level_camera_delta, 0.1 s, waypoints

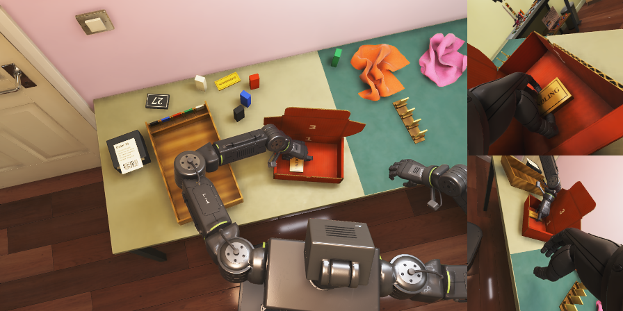R 455 1276 327, 0 100 0, -81 0 58, 29, tips 12 19 104, 17 60 105, 3 60 105, -10 60 102, -23 62 92. L 160 1445 451, 0 100 0, -100 0 8, 30, tips 13 -11 91, 13 -69 92, 5 -38 53, -9 -36 47, -18 -35 43. Base. Camera 1448, -4 95 31, 100 5 0

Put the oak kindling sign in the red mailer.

R499500500500500500499t500500500i500499500m500500500r500500500l501501500 L500498500501500500501t499502500i500500500m500500500r500501501l501501501 B501500500
